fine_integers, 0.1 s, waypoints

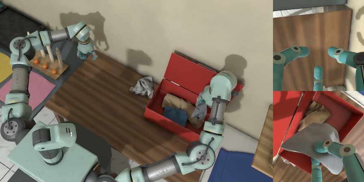R 581 -410 289, 20 0 -98, -98 -3 -20, 64, tips 0 -105 133, 7 -4 140, -8 -1 141. L 607 272 137, 17 0 -98, 90 41 16, 40, tips 0 28 147, 24 -14 146, -24 -14 147. Base. Camera -84 -304 1232, 49 18 -85, 49 -87 10
58147,-41023,28945,-21443,20822,-2178,6444,0,-10483,13285,714,-370,13971,-774,-81,14066,60717,27227,13713,16244,25094,1385,3985,0,2807,14655,2397,-1391,14640,-2423,-1402,14659,0,0,0

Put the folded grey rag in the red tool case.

57981,-47206,25220,-22010,20623,-1932,6414,0,-10488,13281,-654,-378,13243,559,-337,13366,60717,27232,13711,16241,25093,1368,3969,0,2816,14653,2453,-1440,14638,-2437,-1366,14657,-1,-30,0
